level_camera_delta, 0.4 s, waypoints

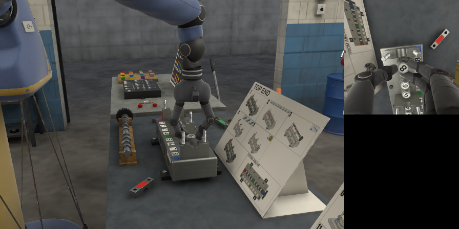R 57 366 906, 0 100 0, -100 0 0, 19, tips 0 -20 176, 15 24 178, -15 17 176. Base. Camera 513, -1 31 95, 100 2 0

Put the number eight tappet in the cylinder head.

R500510500500500500486t500507498i500492498m500497500 B500500500
